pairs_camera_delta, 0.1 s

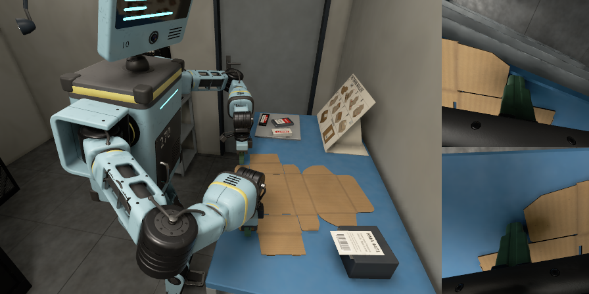R 86 273 791, 3 85 52, 4 -52 85, 0. L 95 64 1123, 4 84 54, 5 -54 84, 0. Base. Camera 672, -4 -85 -53

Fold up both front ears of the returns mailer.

R: position x=+0 y=+2 z=+1 | L: position x=+0 y=+2 z=+1 grip=+1 | base forward=+0 left=+0 turn_left=+0.0
